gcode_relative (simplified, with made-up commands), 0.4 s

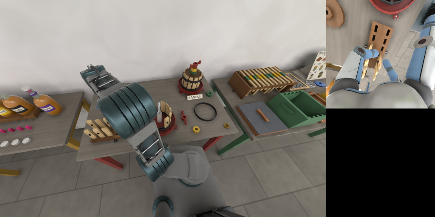R 404 338 232, 1 1 -100, -87 49 0, 23, tips 0 -21 158, 124 0 138, 0 21 158, -124 0 138. Base. Head -12 54. Camera 12 149 760, 58 -12 -81, -21 -98 0

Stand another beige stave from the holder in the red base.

G91 G1 X35.0 Y43.7 Z-54.6 A3.9 B-1.9 C21.8 S23.0
